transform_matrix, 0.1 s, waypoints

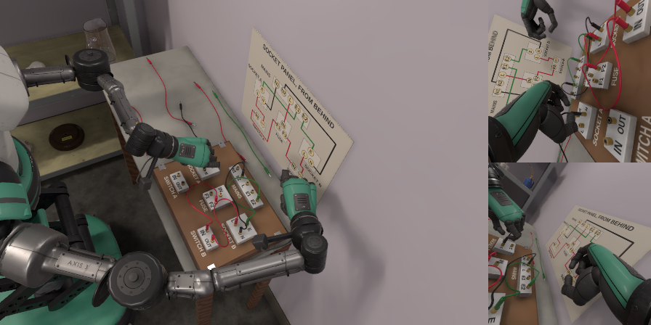R 672 -348 170, 24 52 -82, 35 74 58, 5, tips 17 32 106, 18 62 108, 6 43 74, -10 40 66, -22 39 60. L 555 -142 90, 43 26 -86, -74 65 -18, 6, tips 18 -32 106, 18 -63 108, 6 -43 75, -10 -40 65, -21 -39 59. Base. Camera 312 -644 900, 35 46 -82, 87 -48 10
right matrix: -0.904 0.350 0.245 0.672 0.427 0.737 0.524 -0.348 0.003 0.578 -0.816 0.170; gripper: 0.005; thumb: 0.017 0.032 0.106; index: 0.018 0.062 0.108; middle: 0.006 0.043 0.074; ring: -0.010 0.040 0.066; little: -0.022 0.039 0.060
left matrix: -0.511 -0.744 0.432 0.555 -0.717 0.645 0.263 -0.142 -0.474 -0.175 -0.863 0.090; gripper: 0.006; thumb: 0.018 -0.032 0.106; index: 0.018 -0.063 0.108; middle: 0.006 -0.043 0.075; ring: -0.010 -0.040 0.065; little: -0.021 -0.039 0.059
base: 0.000 0.000 0.000

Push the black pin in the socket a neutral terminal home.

right matrix: -0.904 0.352 0.241 0.672 0.427 0.746 0.510 -0.348 0.000 0.565 -0.825 0.169; thumb: 0.017 0.031 0.107; ring: -0.011 0.041 0.066; little: -0.021 0.039 0.060
left matrix: -0.604 -0.745 0.282 0.578 -0.773 0.634 0.016 -0.164 -0.191 -0.208 -0.959 0.097; index: 0.018 -0.062 0.108; middle: 0.006 -0.043 0.074; ring: -0.010 -0.040 0.066
base: 0.000 0.000 -0.001
